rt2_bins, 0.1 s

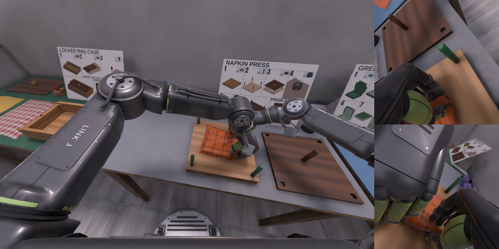R 453 -220 58, 6 25 -97, 28 92 26, 18, tips 15 28 124, 21 60 126, 4 61 127, -14 61 123, -30 64 111. L 343 -195 58, 5 25 -97, 6 97 25, 15, tips 15 -32 124, 21 -63 127, 4 -61 126, -14 -60 122, -29 -65 111. Base. Head 0 48. Camera 101 -3 503, 67 0 -74, 0 -100 0

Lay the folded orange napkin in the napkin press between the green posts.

0 127 126 128 128 128 128 152 128 128 128 128 130 127 128 130 127 128 127 128 128 128 128 128 126 128 128 128 128 147 128 128 128 128 126 127 128 128 127 128 128 128 128 129 128 128 128 128 128 128
